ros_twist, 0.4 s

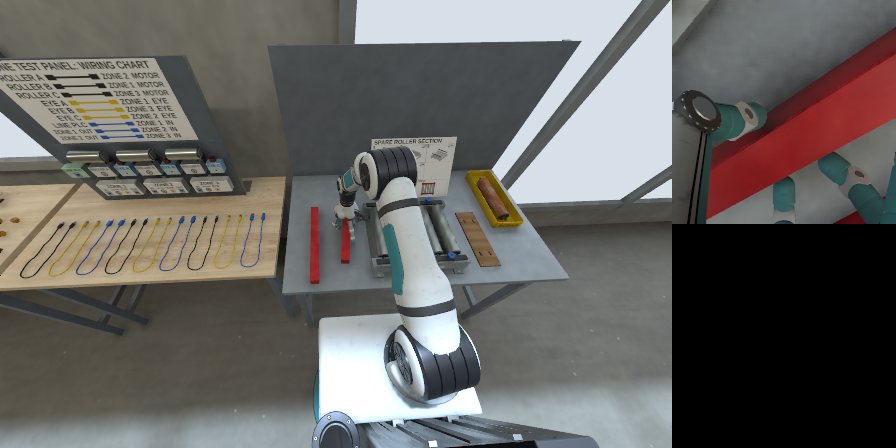R 654 100 34, 0 0 -100, 11 99 -1, 53, tips 0 -34 147, 112 -36 129, 21 28 146, -20 28 146, -113 -37 129. Base. Camera 18 183 886, 60 -3 -80, -6 -100 0

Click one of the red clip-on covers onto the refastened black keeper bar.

twist: {linear: {x: 0.000, y: 0.000, z: 0.000}, angular: {x: 0.00, y: 0.00, z: 0.00}}
gripper: {position: 0.024}
thumb: {thumb_x: 0.000, thumb_y: 0.002, thumb_z: 0.001}
index: {index_x: 0.000, index_y: 0.000, index_z: 0.000}
middle: {middle_x: -0.002, middle_y: -0.007, middle_z: 0.001}
ring: {ring_x: 0.004, ring_y: -0.007, ring_z: 0.001}
little: {little_x: 0.000, little_y: 0.000, little_z: 0.000}
cmd_vel: {linear: {x: 0.000, y: 0.000}, angular: {z: 0.000}}
